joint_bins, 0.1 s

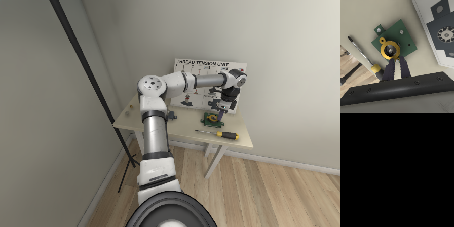R joints -17 109 94 91 71 86 -131, 719 -265 54, 0 0 -100, 85 -52 0, 16. Torso joints 538. Base. Head 1 42. Camera 253 2 496, 74 2 -67, 2 -100 0

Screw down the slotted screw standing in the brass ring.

128 132 131 128 124 125 90 36 128 128 128 128 128 128
